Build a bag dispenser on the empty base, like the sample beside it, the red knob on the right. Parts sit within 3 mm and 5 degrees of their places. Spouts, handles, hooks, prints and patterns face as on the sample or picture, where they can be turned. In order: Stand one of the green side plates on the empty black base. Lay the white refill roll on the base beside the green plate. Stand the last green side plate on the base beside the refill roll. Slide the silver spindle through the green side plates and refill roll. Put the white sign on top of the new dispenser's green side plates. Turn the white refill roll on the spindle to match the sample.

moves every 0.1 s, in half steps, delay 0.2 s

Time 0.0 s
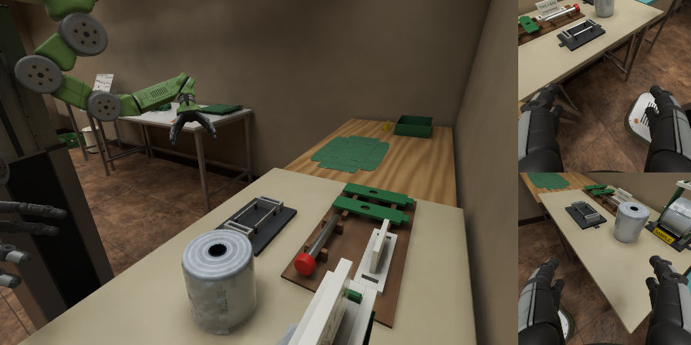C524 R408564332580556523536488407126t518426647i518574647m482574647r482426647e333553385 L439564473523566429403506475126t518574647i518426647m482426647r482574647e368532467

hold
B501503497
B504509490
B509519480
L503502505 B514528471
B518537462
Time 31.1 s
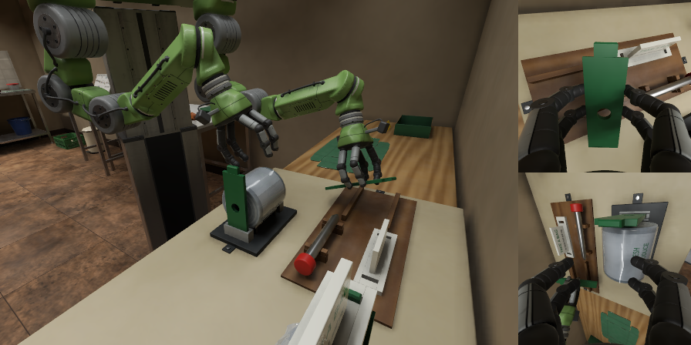C524 R496549386543589486425543550080t518448647i518544646m482543646r482454647e404530420 L564576397512585449421478443049t519532646i518467646m482467646r482532646e493536468

R543484461499502504500t500509500i500495500m500496500r500505500 L454484490469520490500
R543494458499502504500t500509500r500504500 L455484491469520490500
R539504457497502503500t500502500i500495500m500495500r500505500 L455482494468522492500
R534514456497502503500t500511498i500480496m500480496r500521496 L455480494468522492500
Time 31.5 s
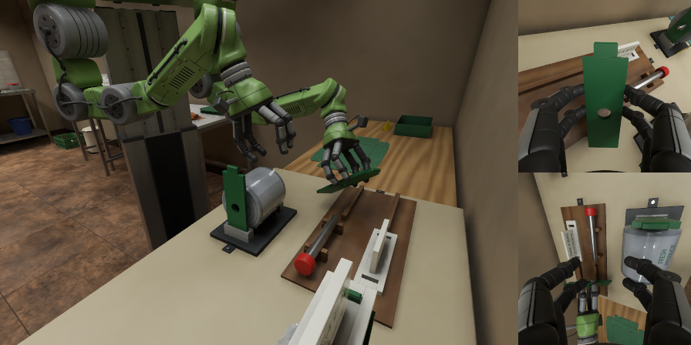C524 R506545378538591486424540552061t518459647i518536646m482535646r482464647e417524414 L554572394509571430412473462049t519532646i518467646m482467646r482532646e483541475

R529526456497502503500t500504500i500499500m500500501r500501500 L455480494470522493500
R526534456497502503500t500509499i500493499m500493499r500507498 L456480497470524493500
R519542458t500499501i500510502m500510502r500490502 L456480500470526493500
R513546459497502500500i500507501r500493501 L456480500471526491500
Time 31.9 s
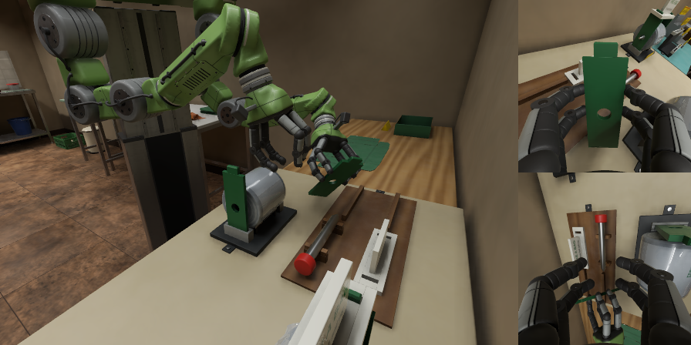C524 R513549368534593484423537552043t518467646i518526645m482526646r482474646e426521409 L545568393500553415405472483049t519532646i518467646m482467646r482532646e477545480

R508552462496500502500 L456478503472526493500
R505552465t500498500m500503500 L454478506472526493500
R501554467497502500500t500499500 L452480507471528494500
R498554467497502500500 L450484510473528495500
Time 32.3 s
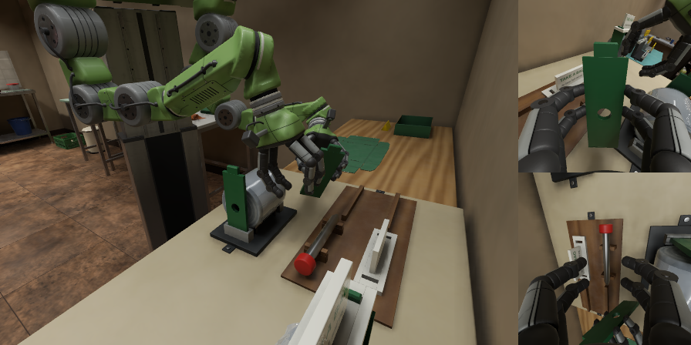C524 R517559359532593483423536552051t518467647i518533647m482533647r482467647e430522405 L536563393486534407403477506049t519532646i518467646m482467646r482532646e474547482

R496556471497500500500 L446486515474528494500
R496554471497500500500 L441490518474530494500
R495550475 L437496523474530494500
R494542479497500500500 L433502527477530494500
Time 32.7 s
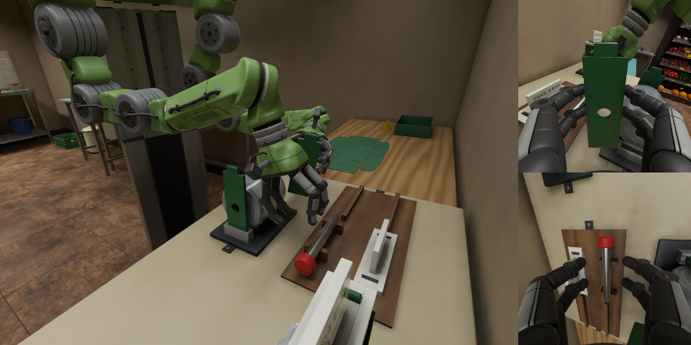C524 R517570353531593481423536552052t518466647i518534647m482534647r482466647e431526402 L526560395471519406405484526049t519532646i518467646m482467646r482532646e472548482

R494530485 L432508529480528493500
R495518491 L436512527482526493500
R497508497 L451512522488520495500
R497502500498500499500 L467508514493512496500
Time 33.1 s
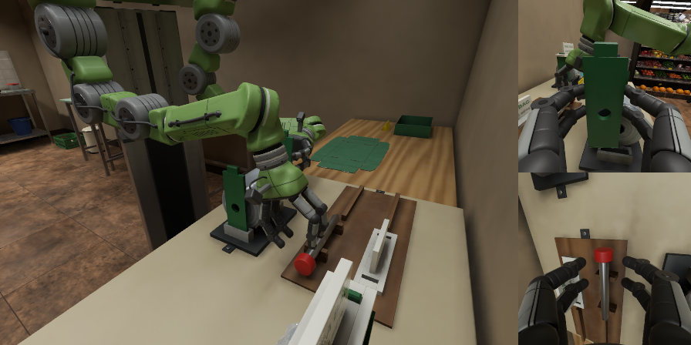C524 R516579348531593480422537552052t518466647i518534647m482534647r482466647e431529401 L511560401451503413413496549049t519532646i518467646m482467646r482532646e470550483

L484504507496506499500
hold
hold
hold
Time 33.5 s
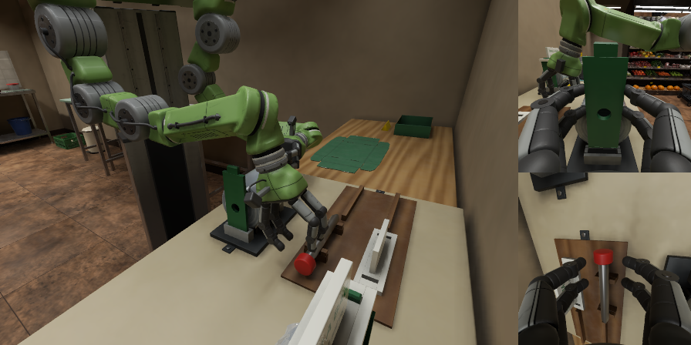C524 R516580348531593479423537551052t518466647i518534647m482534647r482466647e431530401 L505561404445499417417501555049t519532646i518467646m482467646r482532646e468550484

hold
hold
L497500500
hold
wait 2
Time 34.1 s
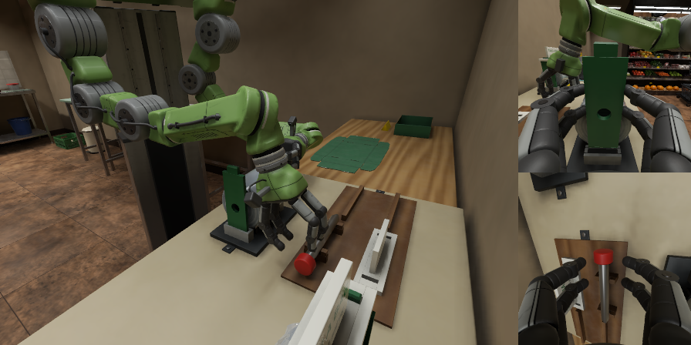C524 R516580348531593479423537551052t518466647i518534647m482534647r482466647e431530401 L505562404445500417417500555049t519532646i518467646m482467646r482532646e469550484

R501506498
R504514498t500503500i500497500m500497500r500503500 L497500500
R508524496t500505500i500495500m500495500r500505500 L497506500501502498500
R512532492t500505500i500495500m500495500r500505500 L497510500
R512532492t500505500i500495500m500495500r500505500 L498512499
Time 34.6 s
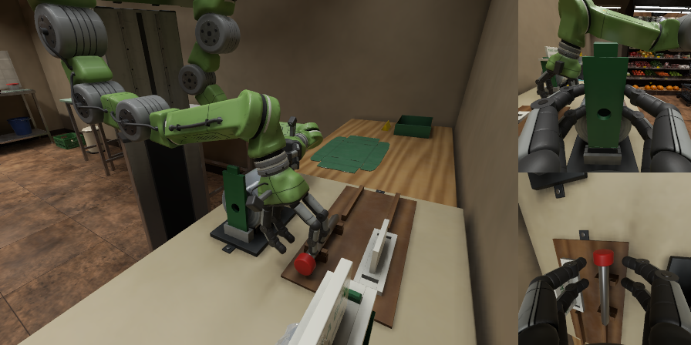C524 R517582347531593479423537551049t518467647i518533647m482533647r482467647e432530400 L505562404445500417417500555049t519532646i518467646m482467646r482532646e469550484

R508528494t500505500i500495500m500494500r500505500 L497516497
R503518497t500505500i500495500m500494500r500505500 L497518500
R501506498t500505500i500495500m500494500r500505500 L496520502
Rt500501500i500499500m500494500r500505500 L496522502
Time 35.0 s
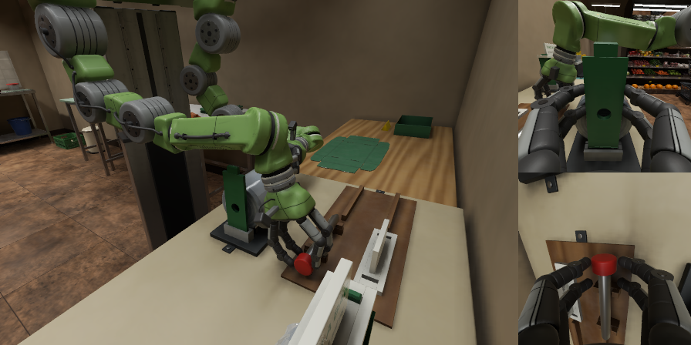C524 R520589346531593480423537551037t518474647i518527647m482526647r482474647e434531399 L505565403444500417417500556049t519532646i518467646m482467646r482532646e470551483

Rm500494500r500505500 L496530502
Rm500494500r500505500 L497534500
Rm500494500r500505500 L497532500
Rm500494500r500505500 L497530500
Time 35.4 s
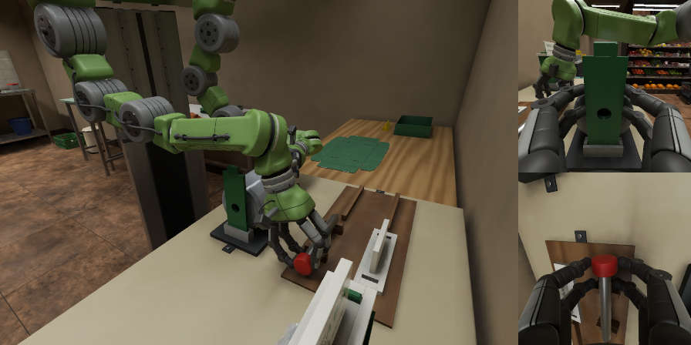C524 R520590346531593479423537551035t518475647i518526647m482519647r482479647e435531399 L505569403444500417417501556049t519532646i518467646m482467646r482532646e470552483

Rm500499500r500505500 L496526502
Rt500507498i500491497m500491496r500508497 L496522502
Rt500518493i500474490m500475487r500524488
R500498497t500528488i500461481m500461477r500537478 L496522502504502501500
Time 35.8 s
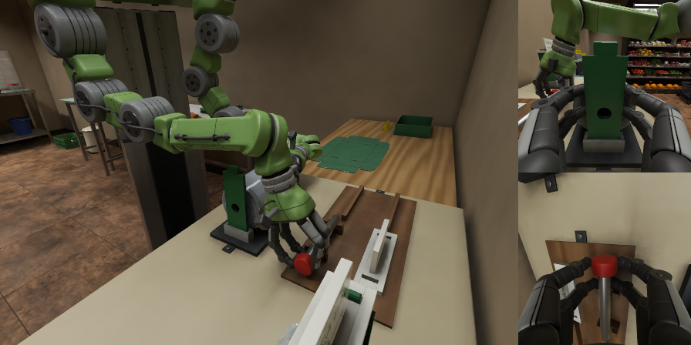C524 R520589346531593479423537551035t518475647i518526647m482517648r482483647e435531399 L505572403444499417417501556049t519532646i518467646m482467646r482532646e471553483

R499494494t500530486i500458478m500459473r500540474
R495486491m500460474
R492476485
R484468479r500539475
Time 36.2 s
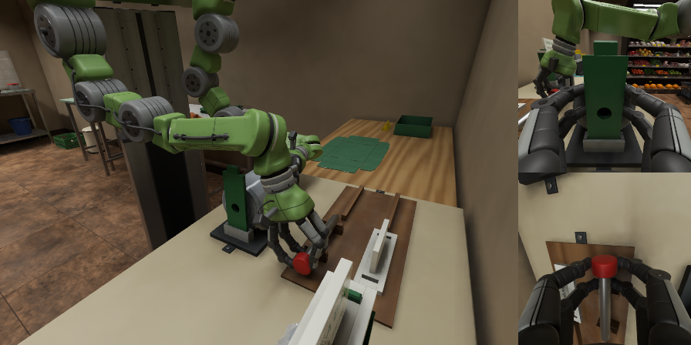C524 R519589346531593479423537551030t518477646i518523646m482515646r482484646e434531398 L505572403444499417417501556049t519532646i518467646m482467646r482533646e472553483

R471464473
R452466468501502498500
R437474466500502497500
R420482462
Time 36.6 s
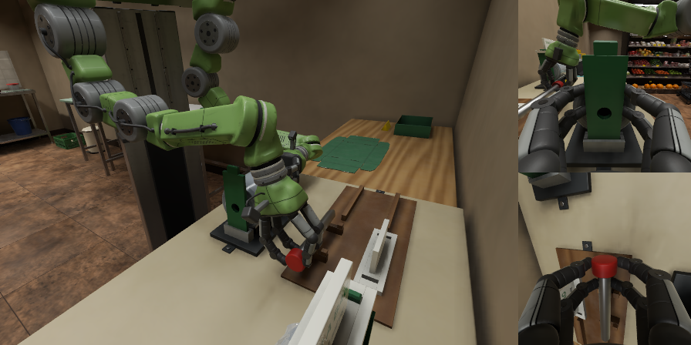C524 R514582341531593479423538551030t518477646i518523646m482515646r482484646e432530397 L505572403444499417417501556049t520532646i518467646m482467646r482533646e472553483

R410488459500500497500
R407490459
R404490462
R403488466500500500500
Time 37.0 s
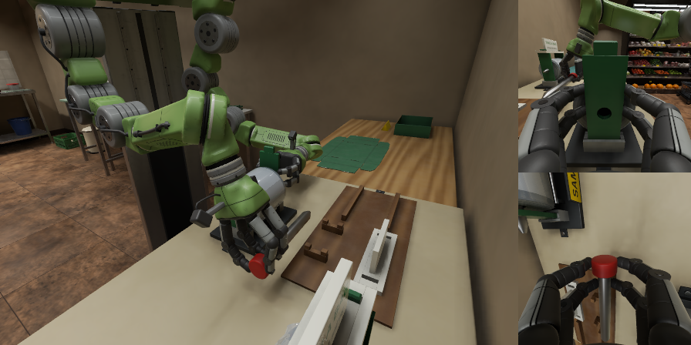C524 R499579334533592478424540551030t518477646i518523646m482515646r482485646e421533397 L505572403444499417417501556049t519532646i518467646m482467646r482533646e472553483

R400490474
R402492489500500500500e445504525 Le500504500
R405492504
R417494519
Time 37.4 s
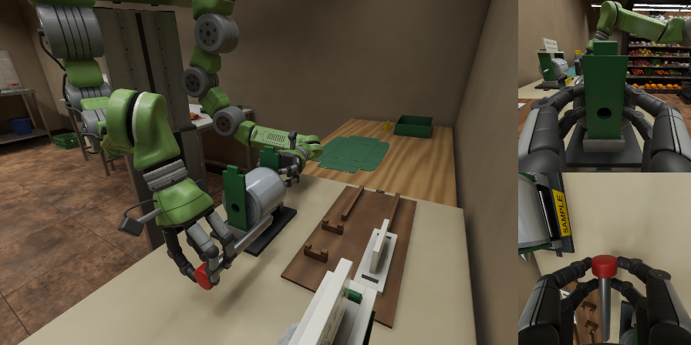C524 R475576327534591478424541551030t518477646i518523646m482515646r482485646e410536399 L505572403444499417417501556049t520532646i518467646m482467646r482533646e472553483

R433496527500500503500
R457498527
R476500519
R492502509
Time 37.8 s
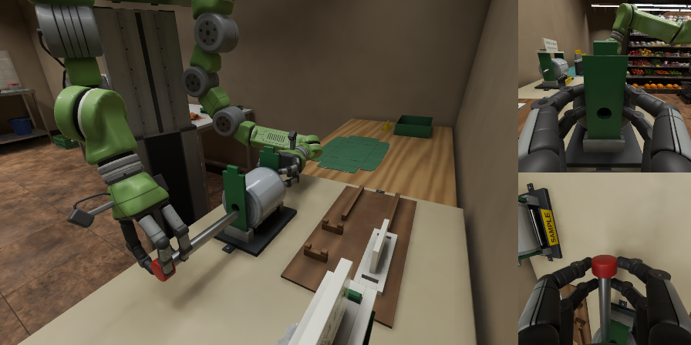C524 R459575331534591477424541551030t518477646i518523646m482515646r482485646e399537408 L505572403444499417417501556049t519532646i518467646m482467646r482532646e472553483

R500500503
hold
hold
hold
hold
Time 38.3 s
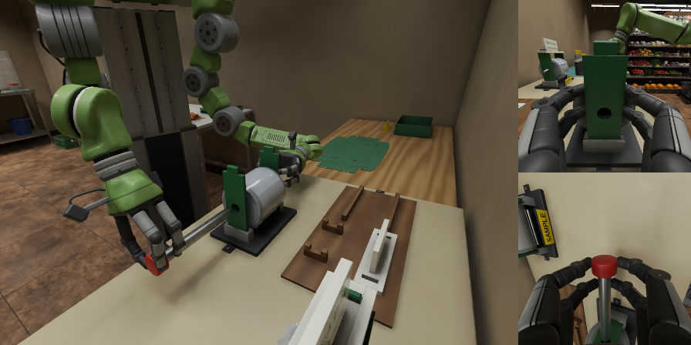C524 R456574333534591477424541551030t518477646i518523646m482515646r482485646e397537411 L505572403444499417417501556049t519532646i518467646m482467646r482532646e472553483

R504502498
R507504498
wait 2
R503500500
hold
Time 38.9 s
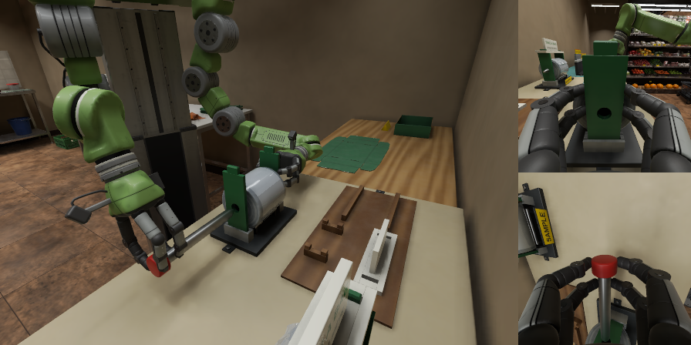C524 R457575333534591477424540551030t518477646i518523646m482515646r482485646e398537410 L505572403444499417417501556049t519532646i518467646m482467646r482532646e472553483

Lt499475492i500536487m500536487r500465487
R503500500 Lt500490498i500515497m500514497r500486497
R504500501501498498500 L496520502t500501500i500500501m500500501r500500501
R508502506 L496516502t500501500i500499500m500499500r500501500
R509502510500498497500 L497506500t500502500i500499500m500499500r500502500
R512498517498498496500 L497494500t500502500i500499500m500499500r500502500
R511496525497498495500 L497488503t500504500i500496500m500495500r500504500
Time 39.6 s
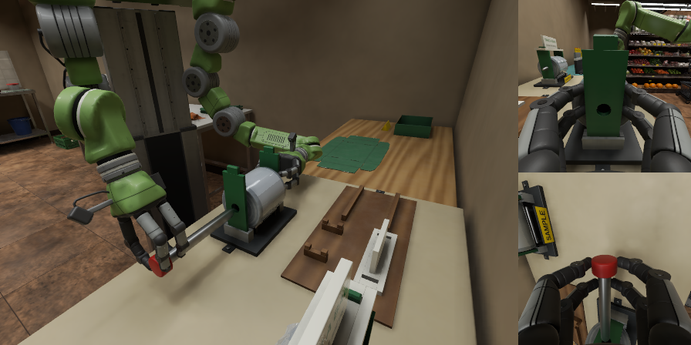C524 R458575334534591478424541550030t518477646i518523646m482515646r482485646e397538411 L505574403444500417417500556053t520534646i518465647m482465647r482534647e471553483

R514498530497498495500 L499488507t499509500i500491500m500492500r500509500
R519500534498500493500 L504492511t499498501i500502500m500503500r500498500
R521500538496500492500 L520492514503500497500t499490501i500511500m500511500r500489500
R524500543495500491500 L538490516507500495500t499488500i500512500r500488500
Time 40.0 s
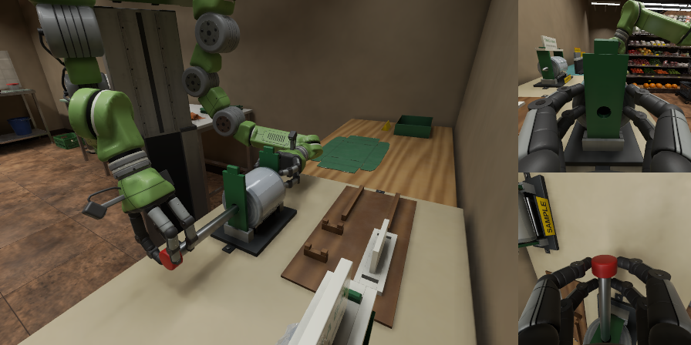C524 R461575338537590477424544548030t518477646i518523646m482515646r482485646e396539414 L505572404444500417417500556062t520539646i518461647m482461647r482539647e471553483

R529500550495500491500 L558488509512500492500t500492500i500512500m500512500r500488500
R530500551493500489500 L572488498517500488500t500492498i500511498m500511498r500489498
R532500552493500489500 L580486476520502485500t500491498i500512497m500512497r500488497
R532502552496500489500 L584486455524500484500t500497500i500502500m500502500r500498500
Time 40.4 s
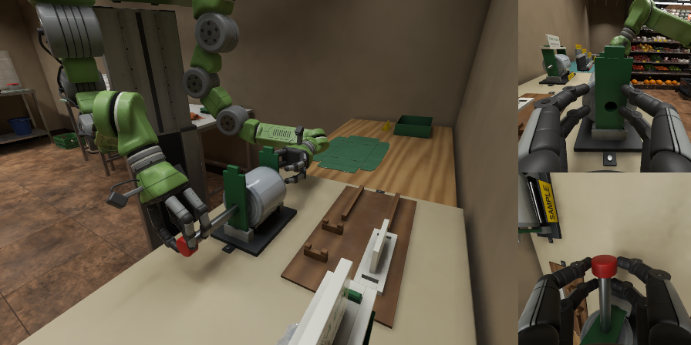C524 R467575346542587473427550547030t518477646i518523646m482515646r482485646e393542420 L513570406444506418417500556042t518530647i518471647m482472647r482529647e476552481

R530500551496500489500 L581488437525500482500t500496500i500508499m500507499r500493499
R529502550496500489500 L574488426525498482500t500486496i500521493m500520493r500480493
R527502546496500489500 L568488421525498482500t500500501i500497501m500497501r500503501
R524502540498500490500e481502513 L565490419524496481500
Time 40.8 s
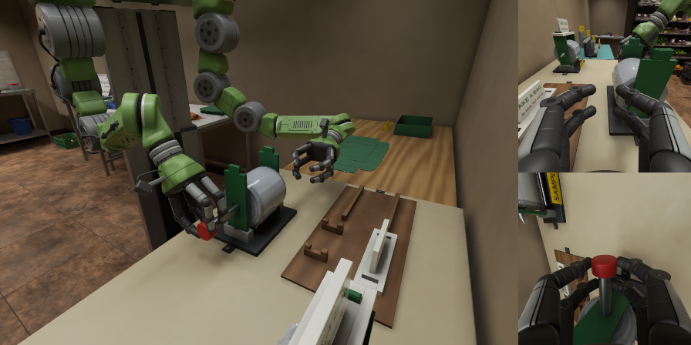C524 R473575357548582469431557544030t518477646i518523646m482515646r482485646e388544426 L530568397444526421418500558027t518523646i518480646m482480646r482520645e493547474

R518500531498500493500e488496508 L563492417524496481500
R514500524499500494500 L562494413525498482500
R510500516499500494500 L559502414525498482500
R505498509 L554512413524496481500
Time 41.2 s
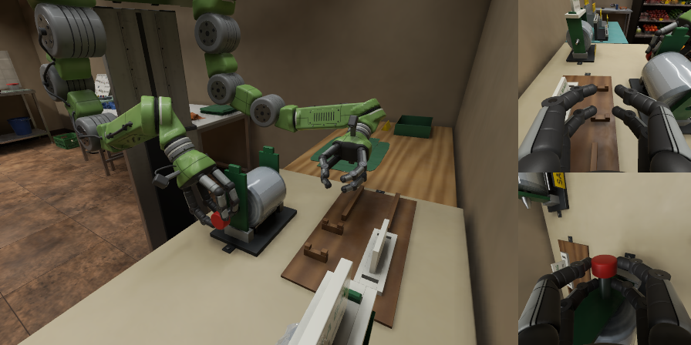C524 R478576364552578466434562542030t518477646i518523646m482515646r482485646e384544429 L543567382449543426418500557024t518521646i518481646m482481646r482520646e508540463

L544522422523496482500
L535524433521498484500
R500498503 L523522454516498487500
L512516473510498491500
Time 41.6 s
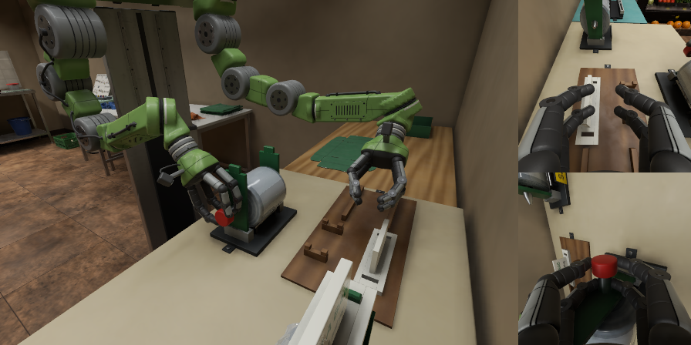C524 R480576367554577465435564541030t518477646i518523646m482515646r482485646e383545430 L556569362456563436418500557029t518523647i518477647m482477646r482523646e521527447

L503512490
hold
Ri500460479
hold
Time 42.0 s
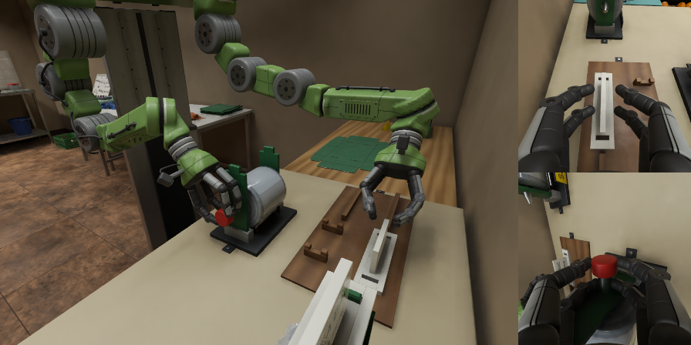C524 R480576367554577465435564541030t518477646i518523646m482515646r482485646e383545430 L560573355460570441417500556029t518523647i518477647m482477646r482523646e525520440

hold
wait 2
L499498504
hold
hold
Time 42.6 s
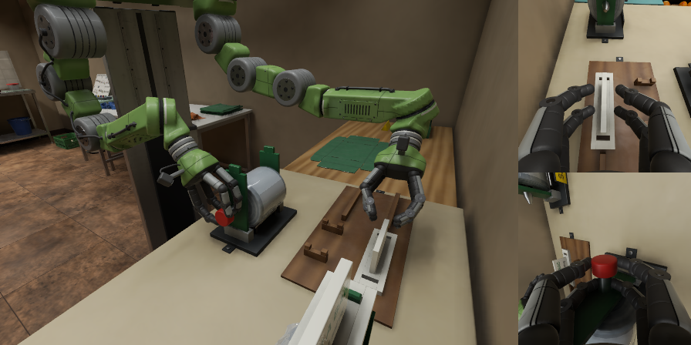C524 R480576367554577465435564541030t518477646i518523646m482515646r482485646e383545430 L560574355461571441417500556029t518523647i518477647m482477646r482523646e524521440

hold
R499498502500500500500
hold
R499498502501500498500
hold
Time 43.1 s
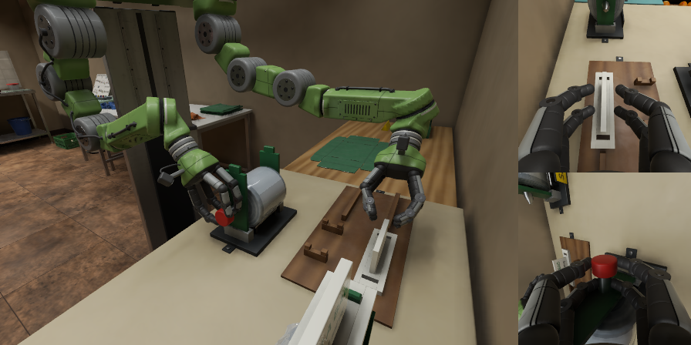C524 R480576367554577465435564540030t518477646i518523646m482515646r482485646e383545430 L560574355461571441417500556029t518523647i518477647m482477646r482523646e524521440

Rt500520493i500472489m500472486r500528486 L496500502
Rt500505499i500493499m500493498r500507498 L496508499
R502500501t500499500i500501500m500501500r500499500 L494518498
Rt500499500i500501500r500499500 L494532495
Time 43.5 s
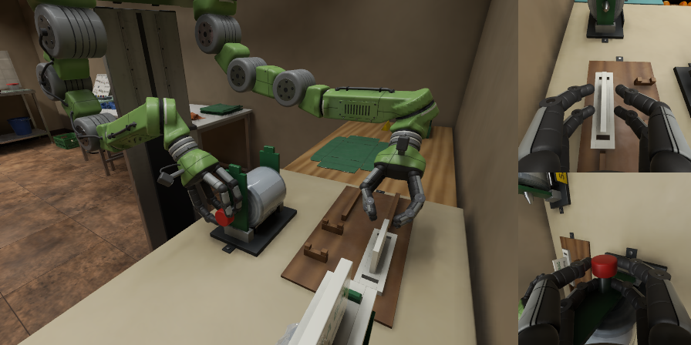C524 R480576367554576465435565540031t518477646i518523646m482515646r482485646e383545430 L560574355461571441417500556029t518523647i518477647m482477646r482523646e524521440

Rt500498500i500501500m500501500r500498500 L491542492t500496500i500504500m500504500r500497500
Rt500498500i500501500m500501500r500498500 L492546491t500495500i500505500m500505500r500496500
R498500499t500493500i500506500m500509500r500490500 L494540495t500494500i500505500r500496500
R497498497t500493500i500508500m500515499r500487500 L495524496t500495500i500505500m500505500r500496500
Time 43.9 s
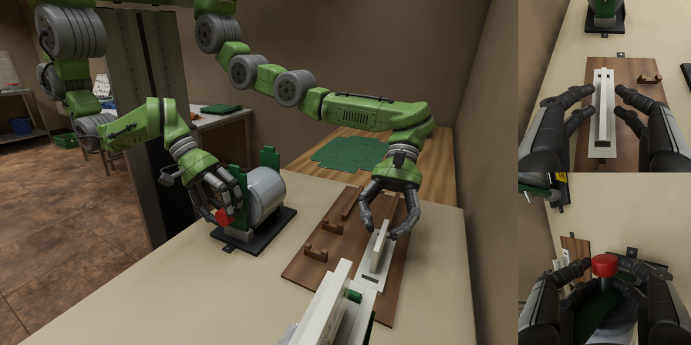C524 R480576367554576465435565541036t518475646i518526646m482518647r482482647e383545430 L559582354460571441417500556026t518521647i518479647m482479646r482522646e525521438

R493498496t500496500i500505500m500512499 L496512499t500495500i500505500m500505500r500496500
R491498492t500501500i500501500m500506500 Lt500495500i500505500m500505500r500496500
R487500487i500498500m500501500r500498500 Lt500495500i500505500m500505500r500496500
R481500476t500501500 Lt500495500i500505500m500505500r500496500
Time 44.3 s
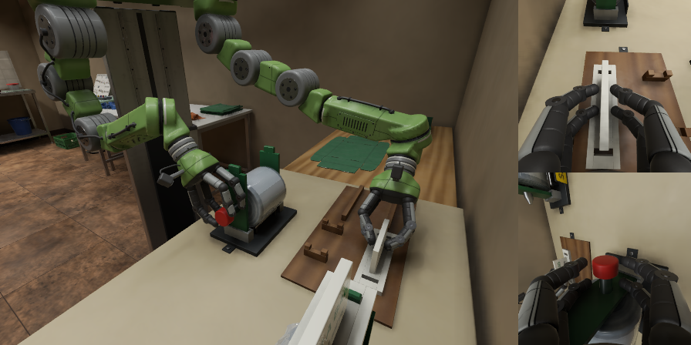C524 R480576366554576465435564541049t518468646i518533647m482531646r482471647e383545430 L559587353460570441417500556013t519514647i518485647m482485647r482517646e526520437

R473502467 Lt500495500i500505500m500505500r500496500
R464506465500502500500 Lt500500499i500500499m500500499r500496501
R459514474 L496496502t500500499i500500499m500499499r500496500
R462518489500502500500 L496490502t500495498i500505498m500504498r500498499
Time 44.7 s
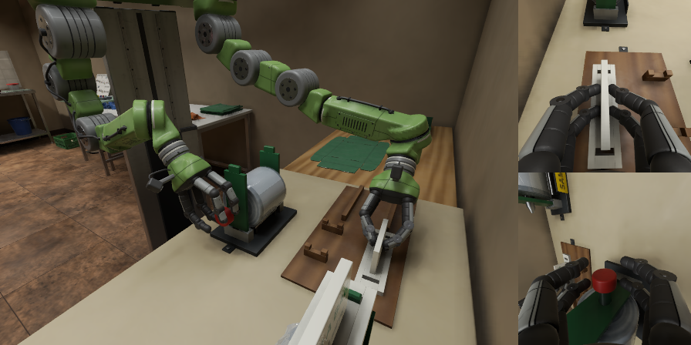C524 R476576361554576465435564541045t518470646i518531647m482531646r482470647e383545430 L559587353461571441417500556007t519511648i518488647m482489647r482513646e526520437

R469520506e484514516 L495478503t500483493i500522490m500521491r500482491
R483516517500502500500 L491466505t500474486i500536479m500535480r500468480
R496508523 L483456512500498500500t500470481i500542471m500540473r500461473
R507504529r500502499 L471450520502498501500
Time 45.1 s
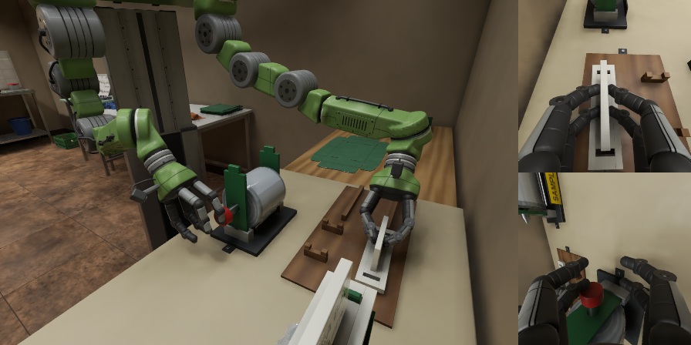C524 R469580359554577465436564542045t518470646i518531647m482531646r482468647e381546433 L558584353461571441417500556004t519509647i518488646m482490646r482511646e525521437

R513502531 L459448528i500541472m500538474r500462474
R517500532r500506499 L449446533502500501500
R516498531r500507499 L445444538502500504500
R512498526r500507499 L445444538502500504500
